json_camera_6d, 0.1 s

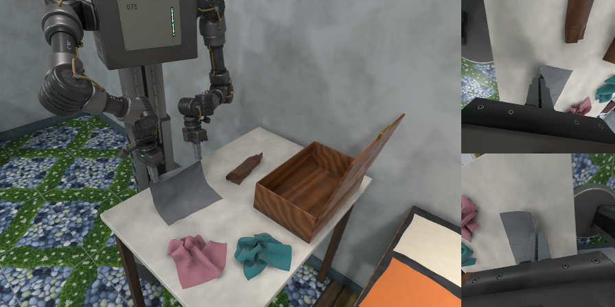R -281 93 1096, 8 88 47, -71 -28 64, 3. L -135 12 1221, 10 93 36, 65 22 -73, 2. Base. Camera 822, 4 -82 -57
{"right": {"position": [-0.281, 0.093, 1.096], "rotation": [-0.697, 0.386, -0.605, -0.713, -0.281, 0.642], "gripper": 0.003}, "left": {"position": [-0.135, 0.012, 1.221], "rotation": [0.757, -0.309, 0.576, 0.646, 0.217, -0.732], "gripper": 0.002}, "base": [0.000, 0.000, 0.000]}

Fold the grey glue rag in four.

{"right": {"position": [-0.276, 0.102, 1.090], "rotation": [-0.709, 0.381, -0.593, -0.702, -0.311, 0.640], "gripper": 0.000}, "left": {"position": [-0.125, 0.021, 1.212], "rotation": [0.763, -0.314, 0.566, 0.640, 0.236, -0.731], "gripper": 0.004}, "base": [0.000, 0.000, 0.000]}
